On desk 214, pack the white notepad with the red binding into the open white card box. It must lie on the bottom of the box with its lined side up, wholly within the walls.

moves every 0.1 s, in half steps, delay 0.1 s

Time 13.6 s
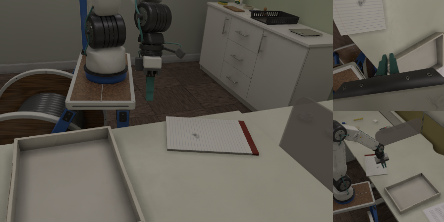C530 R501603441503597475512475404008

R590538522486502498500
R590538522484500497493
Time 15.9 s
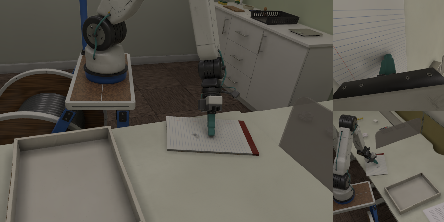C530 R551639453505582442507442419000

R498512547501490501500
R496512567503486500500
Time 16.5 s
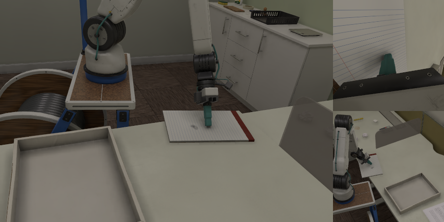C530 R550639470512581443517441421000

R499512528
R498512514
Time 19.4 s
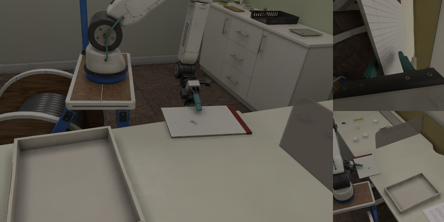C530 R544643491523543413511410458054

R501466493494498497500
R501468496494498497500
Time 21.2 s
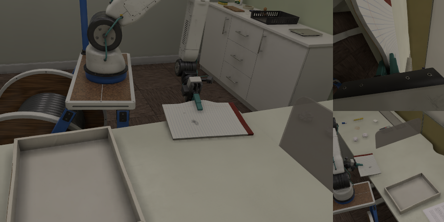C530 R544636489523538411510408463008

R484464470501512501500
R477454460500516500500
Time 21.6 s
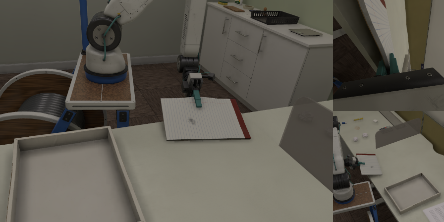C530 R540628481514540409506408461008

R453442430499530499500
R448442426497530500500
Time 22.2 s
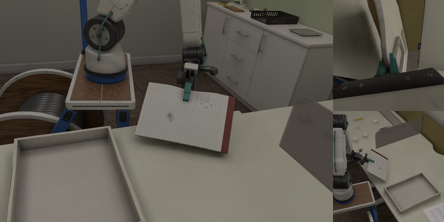C530 R522610457480539410492408461008

R433462426497532500500
R431466427497532500500
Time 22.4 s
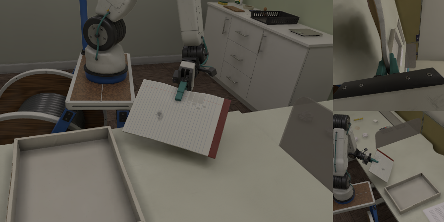C530 R515606449468539414487408463008

R429470430496532502500
R429474430496532502500
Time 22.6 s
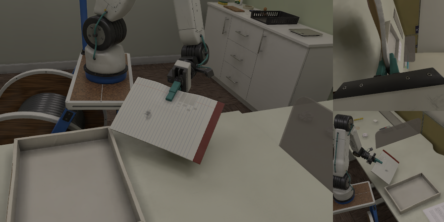C530 R507603441457539418483408465008

R426476430496530502500
R423480430496530502500
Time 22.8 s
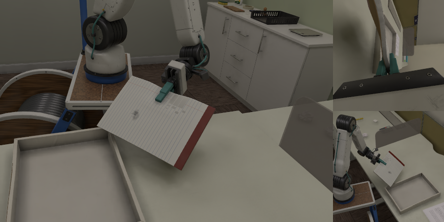C530 R501601435450538423480408467008

R424484432497530500500
R424486432497528500500
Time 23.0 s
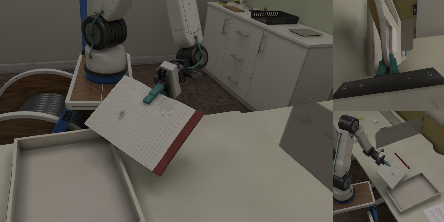C530 R490599425439538431475407471008

R424488432499526501500
R424492432500526500500
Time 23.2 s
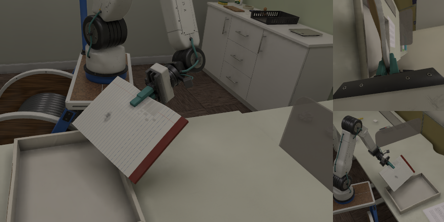C530 R481597417432538438472408474008

R426496433499524499500
R426500433499522499500
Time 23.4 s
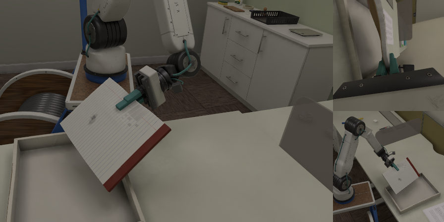C530 R472597410426539445469408476008

R429502433500520497500
R433506437503518497500
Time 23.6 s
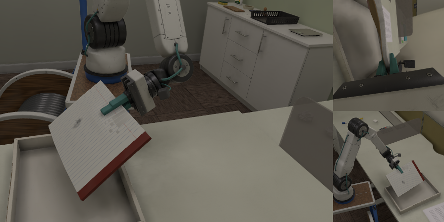C530 R464597402422540452466408479008

R445508445501516499500
R458510454500512497500
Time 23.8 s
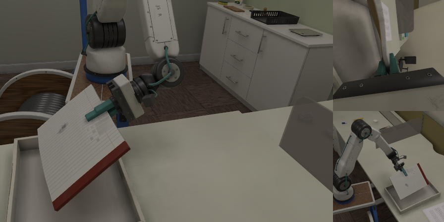C530 R457598396419542458463409480008

R471508466500506497500
R483504477499504499500
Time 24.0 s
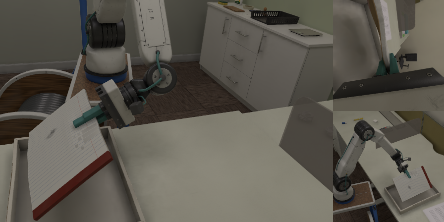C530 R452599391419544462460410481008

R492502488500502500500
hold
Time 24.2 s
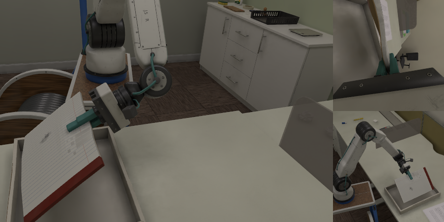C530 R451600389418544463460410482008

R500498500499500501500
hold
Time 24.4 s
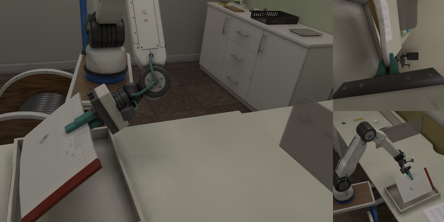C530 R451600389418544463460410482008

R500500500
R500510500
R499524501
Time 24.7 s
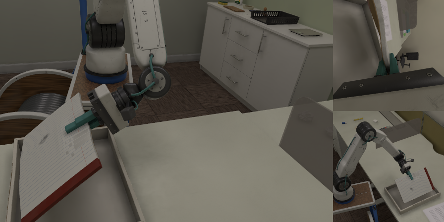C530 R451600389418544463460410482008

R499540501
R500552500
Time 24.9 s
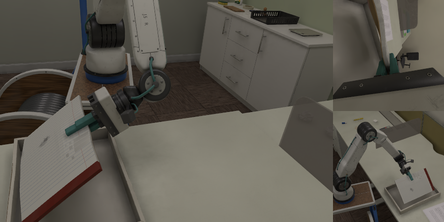C530 R451603389418544463460410482008

R500562500499502501500
R500566500
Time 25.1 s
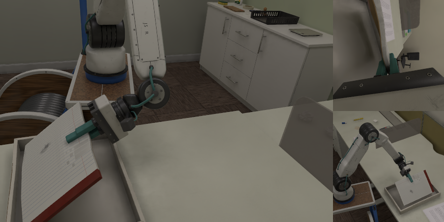C530 R451609389418544463460410482008

R503564503503500497500
R504554504504500493500
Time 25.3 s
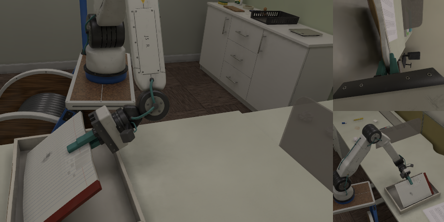C530 R451618389418544464459410482008

R506540505504500493500
R506528505503500494500
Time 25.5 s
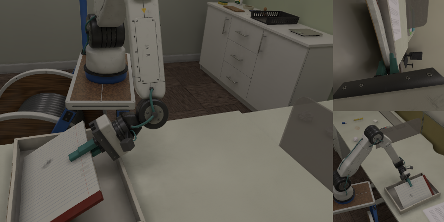C530 R451624389419548464457412481008

R504514504
hold
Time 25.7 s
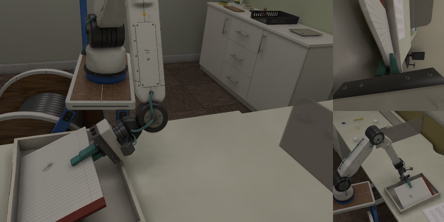C530 R452626390421549465455413480008

hold
R499498501501502499500
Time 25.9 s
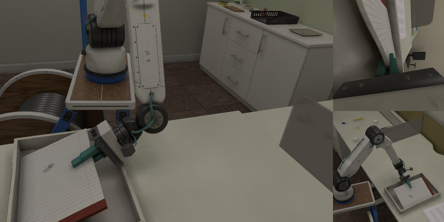C530 R452627390421549465455413480008

hold
hold
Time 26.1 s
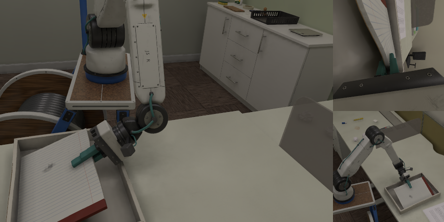C530 R452627390421550465454413480008

R500500500500500500540
R500500500500500500540
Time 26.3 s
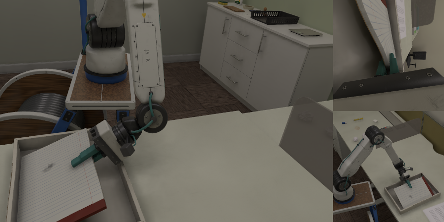C530 R452627390421550465454413480008

R500500500500500500540
R500498500500500500540
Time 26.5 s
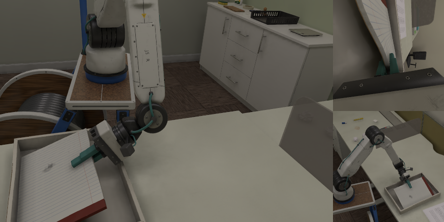C530 R452627390421550465454413480038

R500498500500500500540
R500500500500500500532
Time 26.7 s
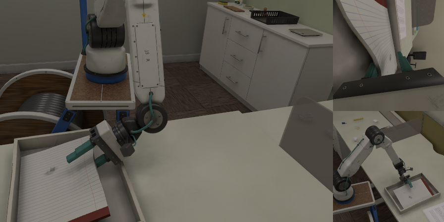C530 R452627390421550465454413480048

R500500500
hold
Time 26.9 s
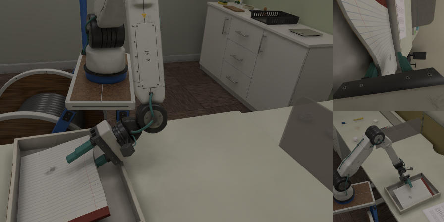C530 R452627390421550465454413480048

hold
hold
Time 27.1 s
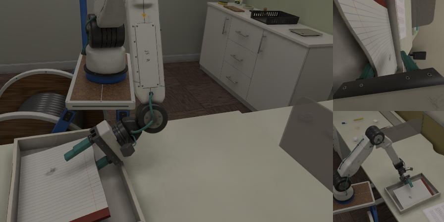C530 R452627390421550465454413480080

R499500501501500499500
R501504501504500493500
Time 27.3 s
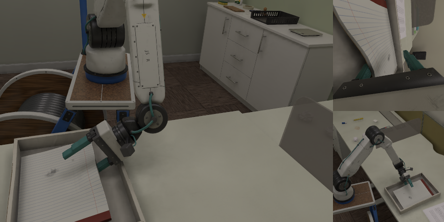C530 R452627390421550465454414480080

R503510503506500487500
R507516504510500480500
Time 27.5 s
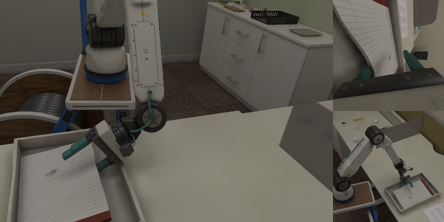C530 R452628390423555467450416478080

R510520507511500473500
R513520509513500468500
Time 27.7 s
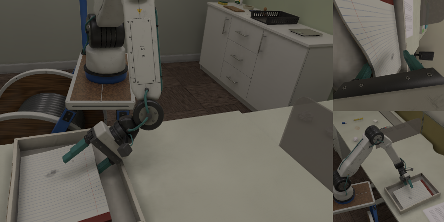C530 R453630391429564469442423475080

R516518509515500468500
R520514510514500470500
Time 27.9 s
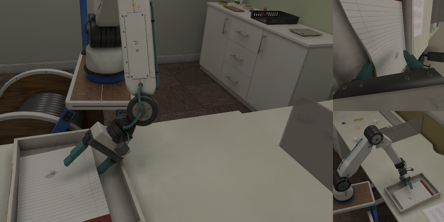C530 R455632392438573473433432470080

R520512510513500471500
R519508509510500474500
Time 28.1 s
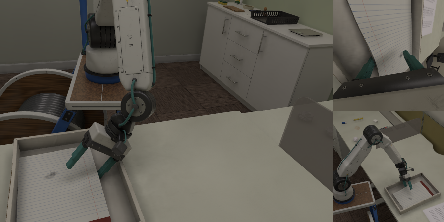C530 R458634393446581477426441467080

R516502506507500480500
R510484504508500483500
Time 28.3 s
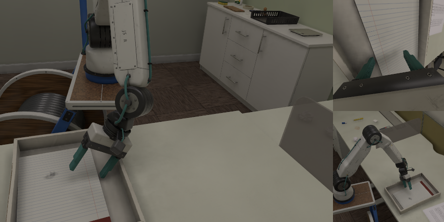C530 R460634394453586479421449466080

R504462501508500483500
R497434500505500488500
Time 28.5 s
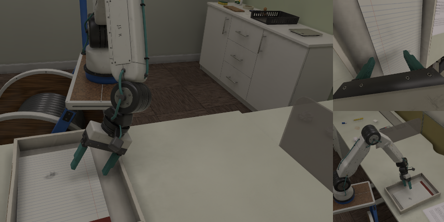C530 R460630394459589482418455464080

R493412499503500494500
R491408498
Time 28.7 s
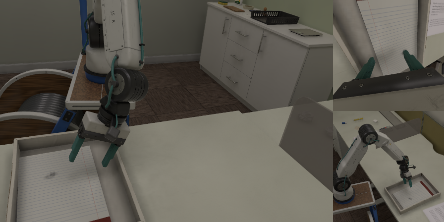C530 R459621394461590482417457464080

R493418496
R494438497
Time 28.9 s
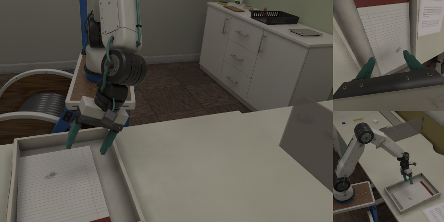C530 R459611393461591483417458464080

R496458499
R497480497
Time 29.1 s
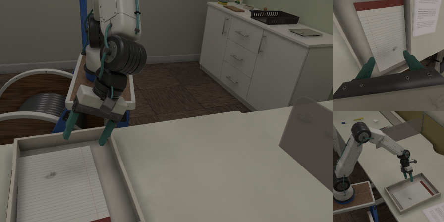C530 R458606393461591483417458464080

hold
hold
